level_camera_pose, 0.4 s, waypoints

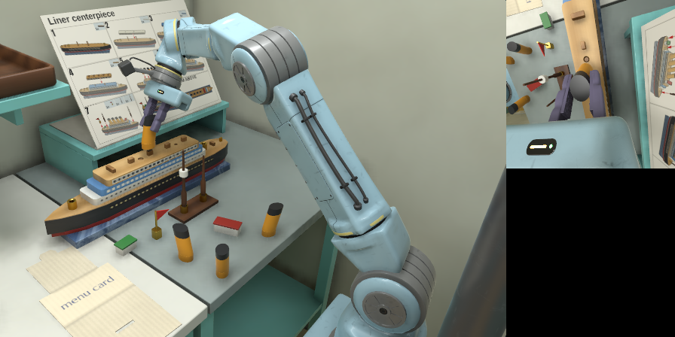R -202 393 866, -35 83 -44, -78 1 63, 23. Camera 571, 3 49 87, 100 -6 0
R449598466465583456422501563023

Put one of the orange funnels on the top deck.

R450600467465583456422501563000
